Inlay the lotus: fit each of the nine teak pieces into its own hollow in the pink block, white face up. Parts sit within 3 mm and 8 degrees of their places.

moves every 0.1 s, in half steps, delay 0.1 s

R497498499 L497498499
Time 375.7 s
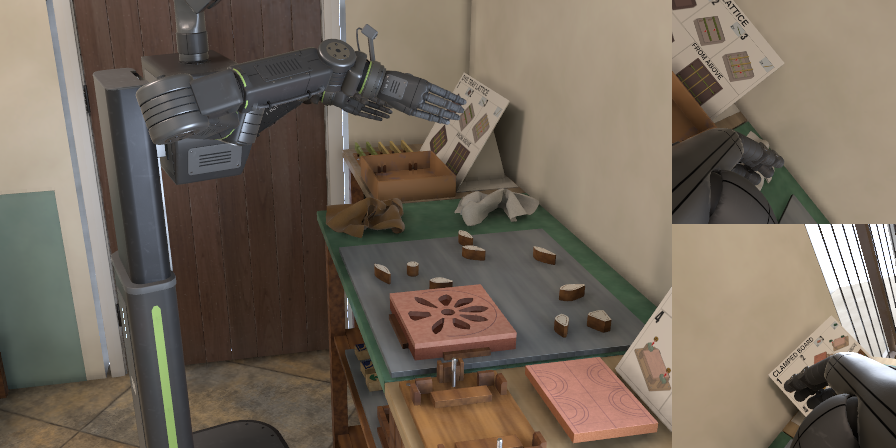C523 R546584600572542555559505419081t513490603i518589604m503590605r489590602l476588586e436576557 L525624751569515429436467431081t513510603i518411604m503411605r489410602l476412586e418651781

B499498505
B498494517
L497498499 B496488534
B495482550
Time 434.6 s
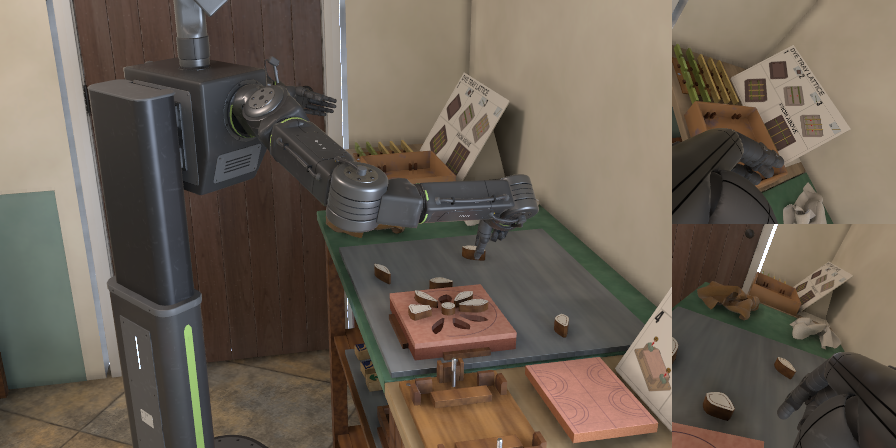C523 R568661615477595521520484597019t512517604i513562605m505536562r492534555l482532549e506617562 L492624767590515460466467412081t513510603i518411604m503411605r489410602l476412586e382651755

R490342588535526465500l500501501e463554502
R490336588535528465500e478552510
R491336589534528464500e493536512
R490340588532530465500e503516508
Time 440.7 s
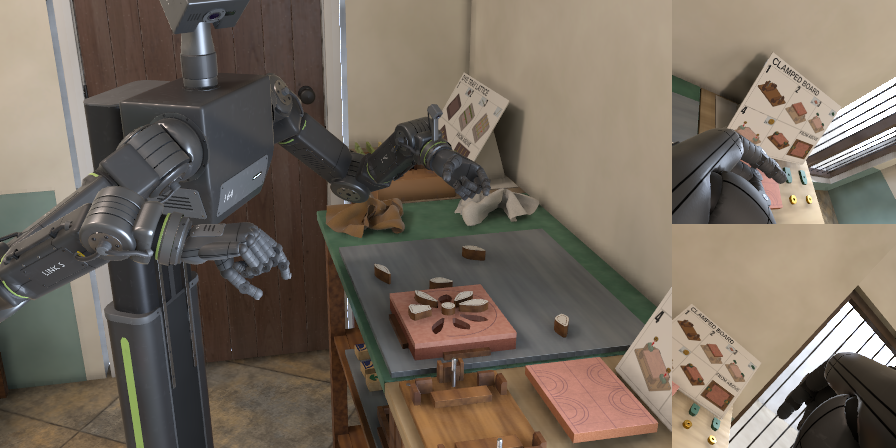C523 R478612477557582499582443499019t512517604i513562605m505536562r492534555l482533550e377625507 L556622589485506401409461511041t513498605i513426606m506464563r492466556l482467550e508651690

L391438428440566565500t500489500i500510500
L412432445437556579500t500490500i500511500e487538429
L441430460438544588500t500496500i500505500
L479440475445528598500t501480496i502519496m500500498r500500498l501500498
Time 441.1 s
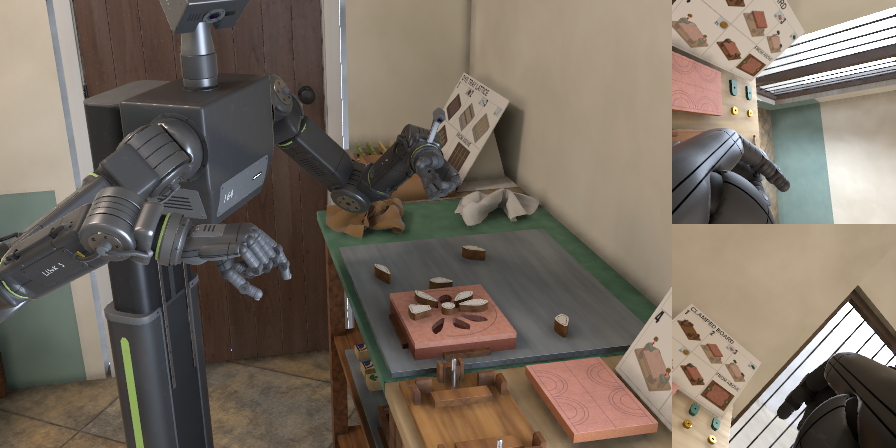C523 R478613477557582499582443499019t512517604i513562605m505536562r492534555l482533550e377625507 L540612578460467415436443552024t513486605i513436606m506464563r492466555l482467550e509655682

L513456484453514604500t500499500i500502500m499500500r500501500l501500500
L550484489464498609500t500494499i500508499r500501500
L578510495475484612500t499507501i498493501m500500501r500500501l500500501
L597542502487472611500i499495500e474522471
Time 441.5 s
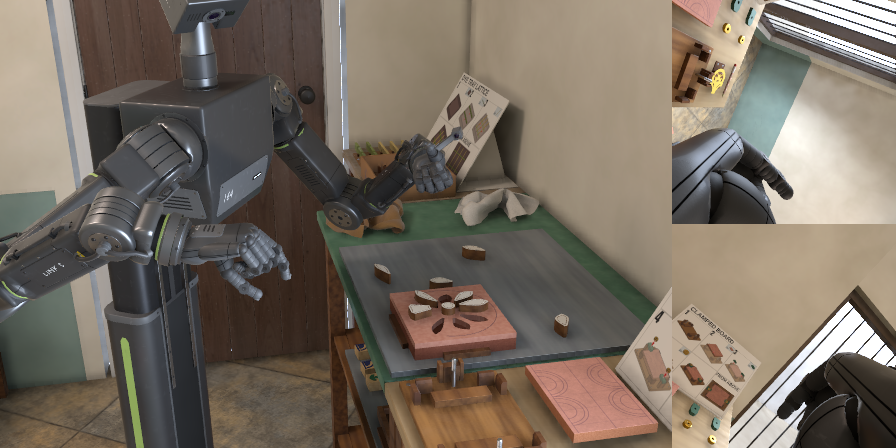C523 R478613477557582499582443499019t512517604i513562605m505536562r492534555l482533550e377625507 L543605575483431429475434571013t513479604i513444605m505464562r492467555l483467550e505660672

L606572510500464610500e471522471
L608602520512456607500
L606626531522452603500
L594644546528448599500
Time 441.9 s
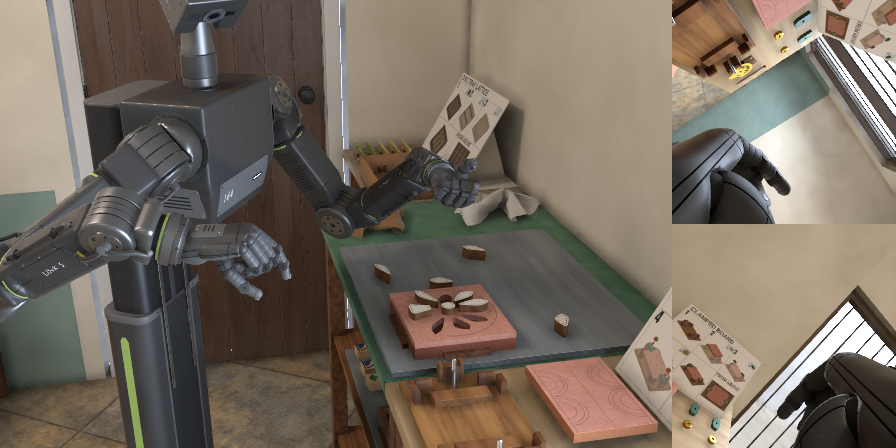C523 R478612477557582499582443499019t512517604i513562605m505536562r492534555l482533550e377625507 L560616576535436431503428569020t512483604i513438605m505464562r492466555l482467550e501664668

L581656559535446594500
L560662573542448590500
L543662584545450588500e491504504
L521660598550452584500e510492537
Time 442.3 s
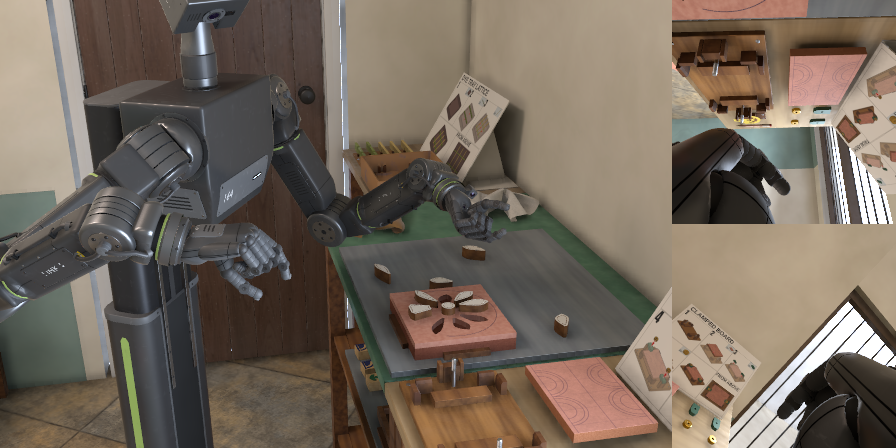C523 R478613477557582499582443499019t512517604i513562605m505536562r492534555l482533550e377625507 L574640584574476438523423559020t512483604i512438605m505464562r492466555l482467550e496667664

L503654608552454583500e532474572
L484644618553456582500e550456599
L467626626555460584500e563434612
L448584629556462583500e594384637
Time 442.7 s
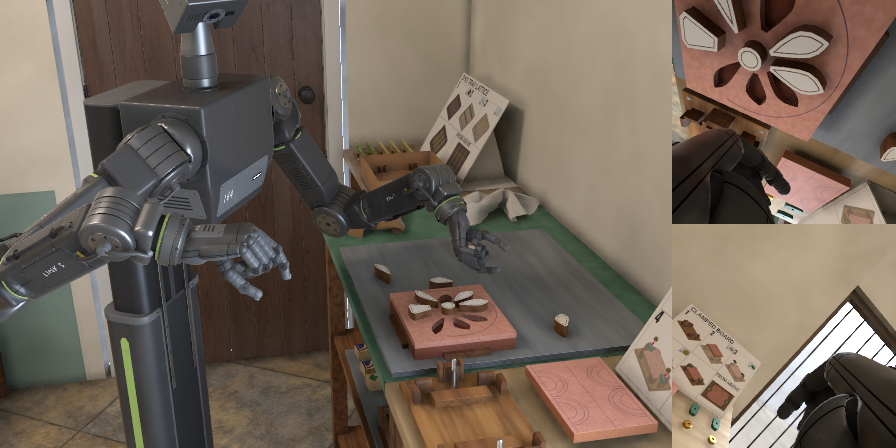C523 R478613477558582500582442499019t512517604i513562605m505536562r492534555l482533550e377625507 L575665600587526457546424546020t512483604i512438605m505464562r492466555l482467550e498665672

L431542636556466586500e619324649
L412514643558466589500e620282644
L397506653557466594500e595272617
L382504656554466601500e563290586
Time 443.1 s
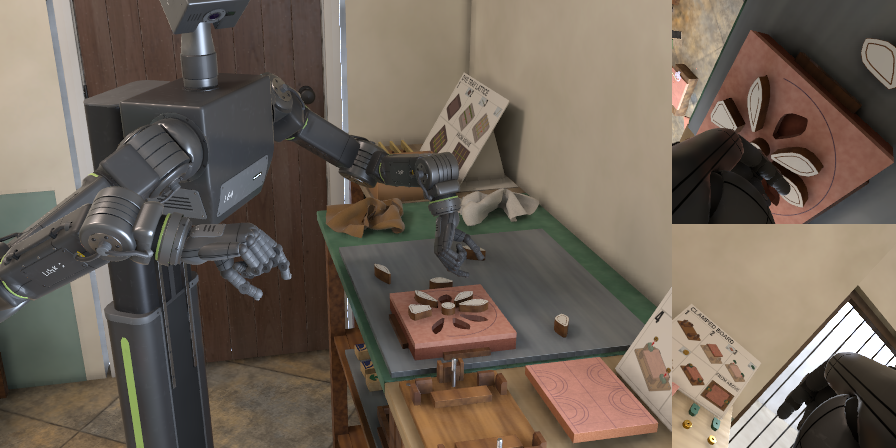C523 R478613477558582499582442499019t512517604i513562605m505536562r492534555l482533550e377625507 L563674618571569484569437536020t512483604i512438605m505464563r492466555l482467550e514644693

L370504649549466604500e536318560
L363508634544466608500e523354535
L366516616537468605500e515392516
L387536587528474591500e515438497
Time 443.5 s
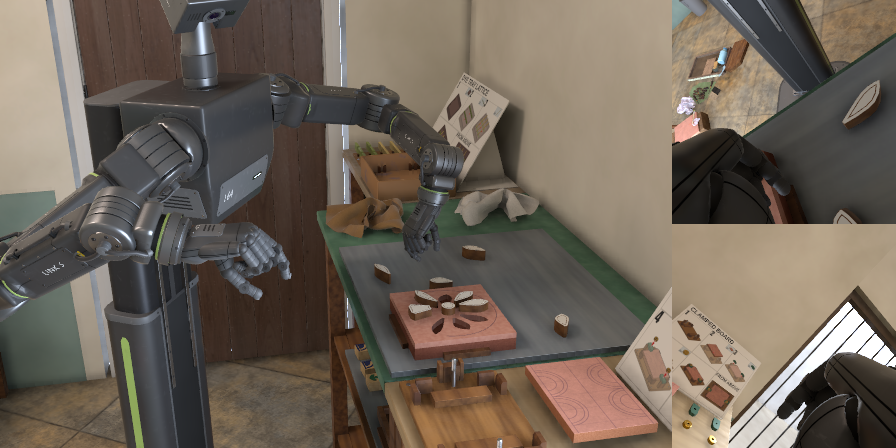C523 R478612477558582499582442499019t512517604i513562605m505536562r492534555l482533550e377625507 L542677640527595514588470537020t512483604i512438605m505464563r492466555l482467550e522614705

L417548559519480569500e516470485
L449540535509488544500
hold
hold
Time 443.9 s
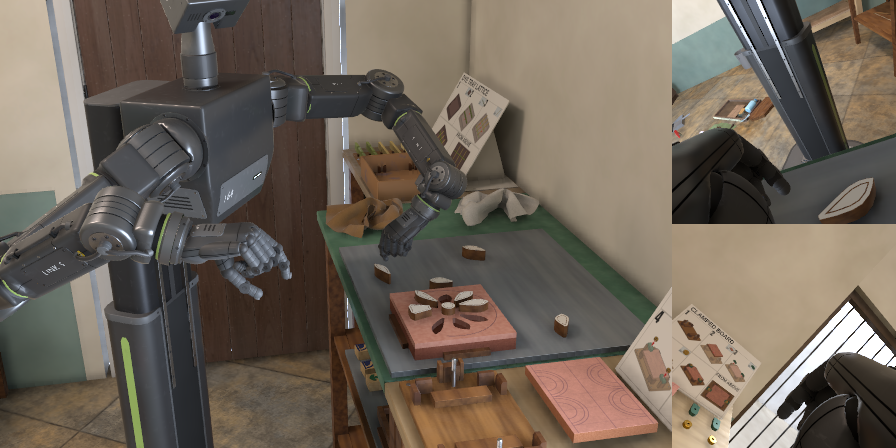C523 R478612477557582499582443499019t512517604i513562605m505536562r492534555l482533550e377625507 L529683650490597524590498544020t512483604i512438605m505464563r492466555l482467550e524607704

L493504504
L497502502501500502500
hold
hold
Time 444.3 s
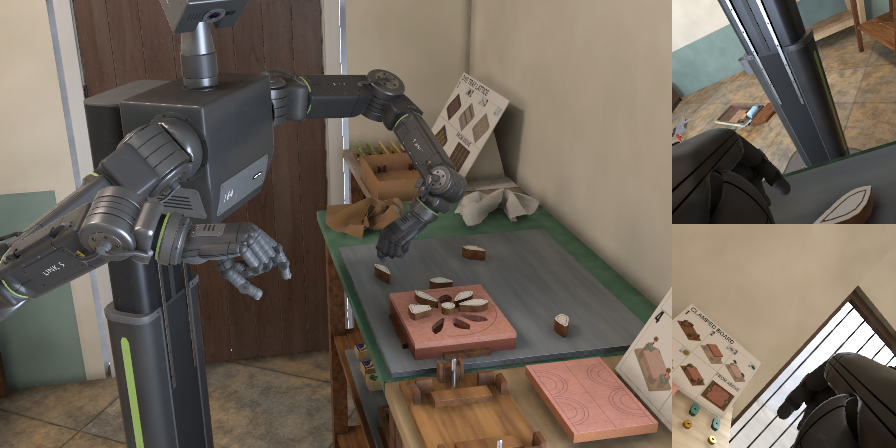C523 R478612477557582499582443499019t512517604i513562605m505536562r492534555l482533550e377625507 L528684650488596525589500545020t512483604i512438605m505464563r492466555l482467550e524607704

L486518523500498500500e495494508
L473536544e485496521
L468552554
L469558551500498500500
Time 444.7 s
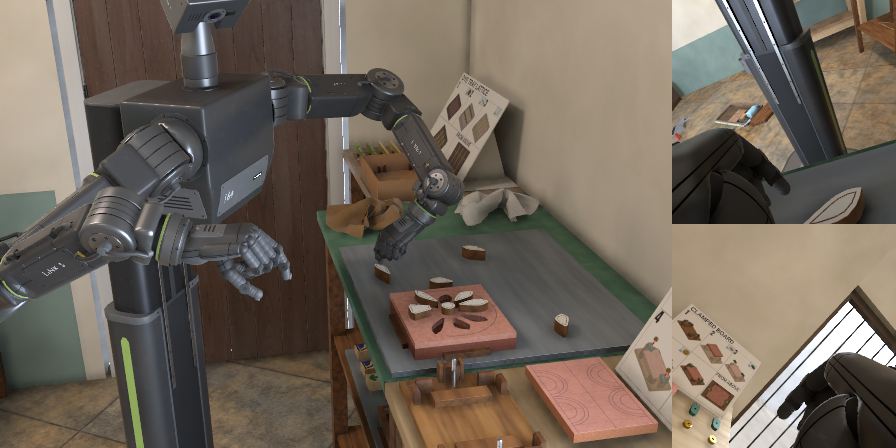C523 R478613477557582500582443499019t512517604i513562605m505536562r492534555l482533550e377625507 L526687654487596525589500546020t512483604i512438605m505464563r492466555l482467550e524606705

L479550537500498500500
L488540522
hold
hold
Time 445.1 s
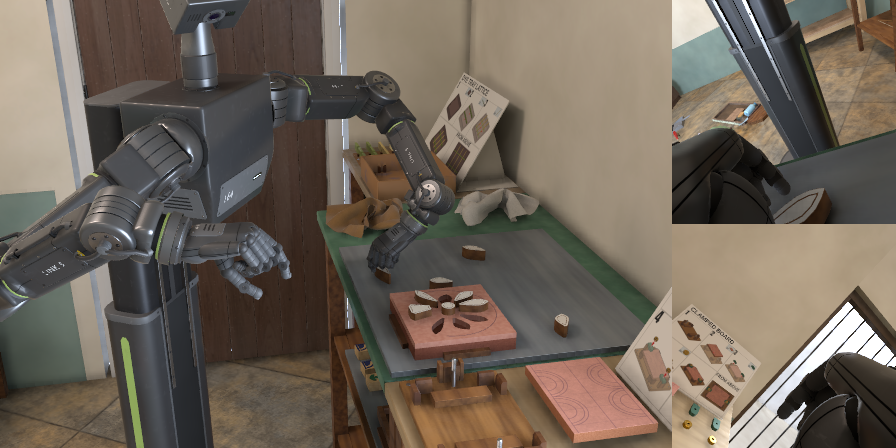C523 R478612477557582499582443499019t512517604i513562605m505536562r492534555l482533550e377625507 L523694659487596525589500546020t512483604i512438605m505464563r492466555l482467550e522608707

L497504502
hold
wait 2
Lt500497500i500502500
Lt500491500i500507500
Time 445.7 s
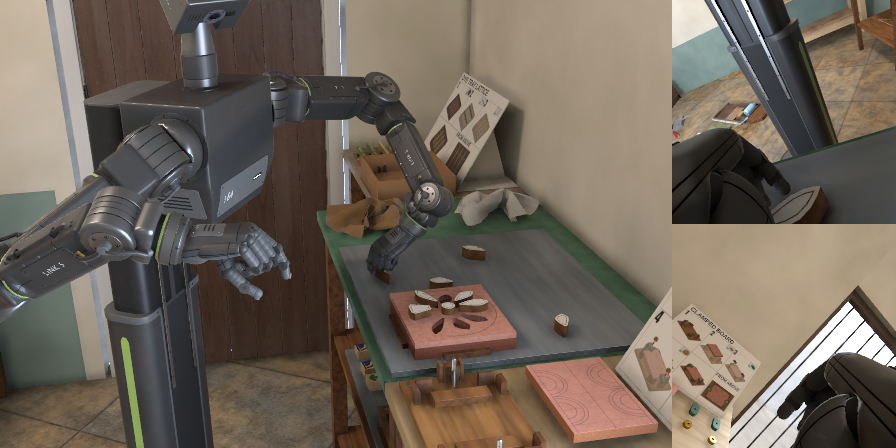C523 R478612477557582499582443499019t512517604i513562605m505536562r492534555l482533550e377625507 L523695659487596525589500546020t512483604i513438605m505464563r492466555l482467550e522609707

Lt500488500i500511500
Lt500490500i501511500
Lt501497499i501503499
Lt501493498i501506498m500500498r500500498l500500498
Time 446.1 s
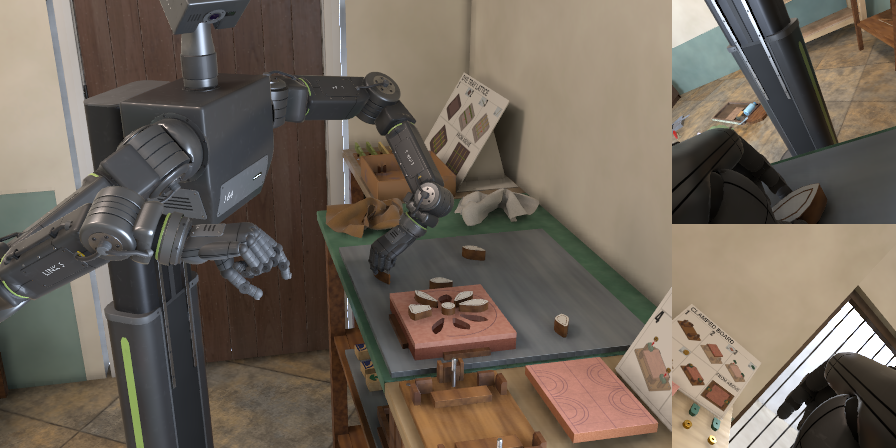C523 R478612477557582499582443499019t512517604i513562605m505536562r492534555l482533550e377625507 L523695659487596525589500546008t512475605i513446606m505464563r492466555l482467550e522609707

L499496503t501490496i501509496m500500497
L500476500i501509497r500500497l501500498
L501450497500498500500t501490497i502510497m500500497l501500498
L503420486507488503500m500500497r500500498
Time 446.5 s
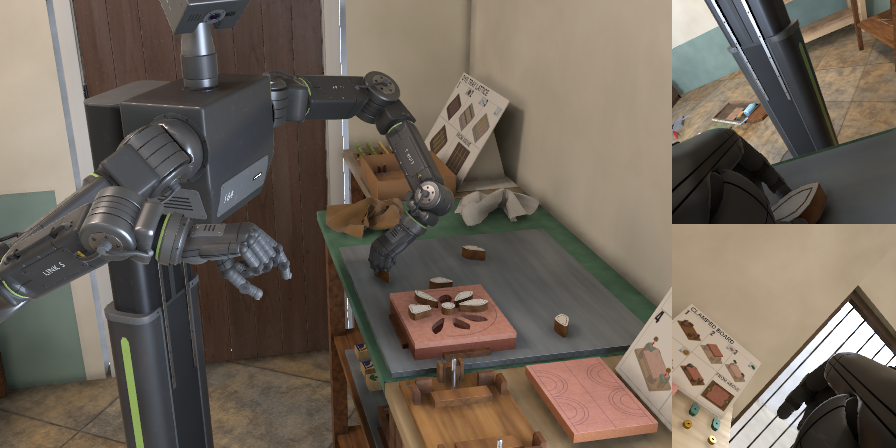C523 R478612477557582499582443499019t512517604i513562605m505536562r492534555l482533550e377625507 L523694659487596525589500546006t513474604i513446605m506464560r492466553l482467548e521609707

L511402469513472508500r500500498l500500498
L520410439525446520500m500500497r500500498l500500498
L532432413534422530500e539484451
L538458394535404539500m500500497r500500498l500500498e547498436
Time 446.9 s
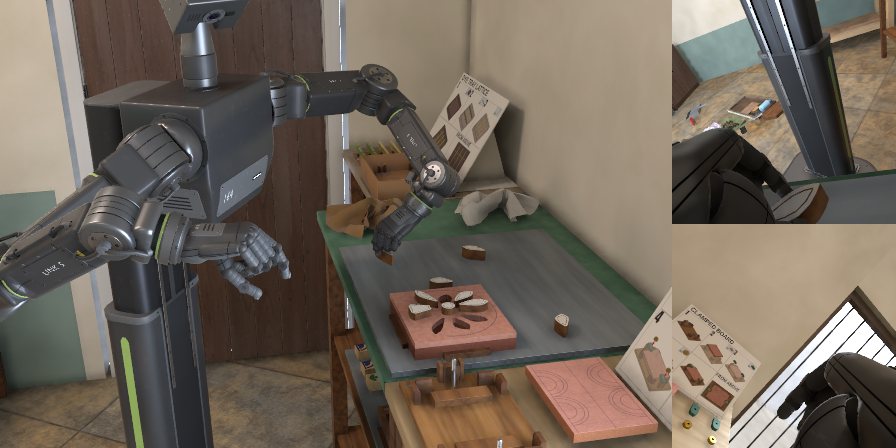C523 R478612477558582499582442499019t512517604i513562605m505536562r492534555l482533550e377625507 L525679652474592530576500565006t513474604i514446605m506463556r492467551l482467546e523604707

L542476385532396541500e538512442
L542486382523392540500e525520458
L539494384514390536500m500499498r500499498l500499499e512524475
L537496385505388526500
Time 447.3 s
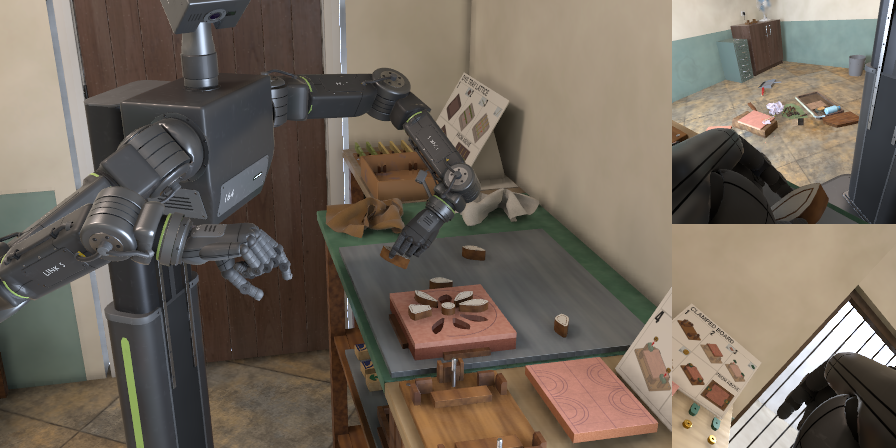C523 R479613477557582499582443499019t512517604i513562605m505536562r492534555l482533550e377625507 L530676634442579520531500595007t513474604i514446605m506463554r492466549l482467544e528606699

L536498386500388514500
L536500386500386500500
L534500387502388489500r499499499l500499499
L529500390506392480500
